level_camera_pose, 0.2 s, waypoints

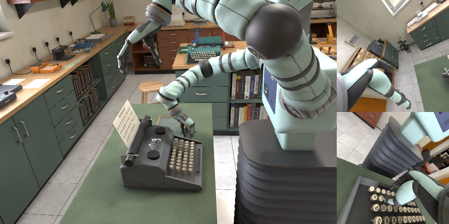R 43 636 993, -3 100 2, 81 3 -59, 9, tips 12 24 105, 13 55 105, 5 36 62. L -83 202 663, 0 100 0, 92 0 39, 81, tips 13 10 103, 18 -89 104, 3 -90 105. Base. Camera 746, -3 46 89, 100 7 0
R511659498497600502581503441009t500500500i500500500m500500500 L479550416500600500592500539081t500500500i500500500m500500500 B500500500

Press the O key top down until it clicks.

R514657501500600500589500454010t500498500 L479550416501600500592500538081
